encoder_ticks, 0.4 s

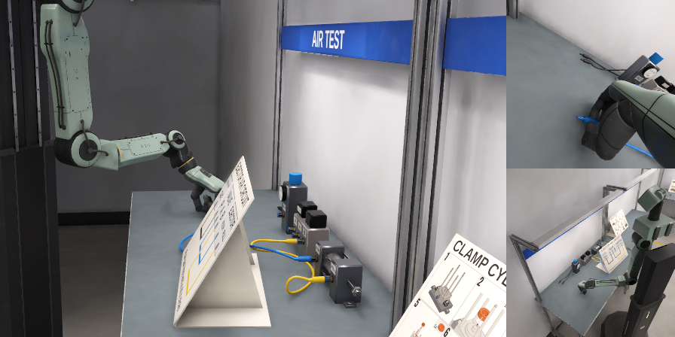R joints -73 -3 94 -32 -72 64, 302 397 1, -1 3 -100, 97 23 0, 0, tips 22 42 127, 25 67 129, 8 51 86, -13 49 76. Torso joints 830. Base. Camera 1143 -1322 565, -37 91 -21, 92 38 3
1223,2018,3122,1683,1224,2779,0,22,42,127,25,67,129,8,51,86,-13,49,76,830,0,0,2048

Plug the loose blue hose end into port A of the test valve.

1222,2016,3189,1692,1168,2745,0,25,64,115,29,47,117,8,52,79,-13,50,71,830,0,0,2048
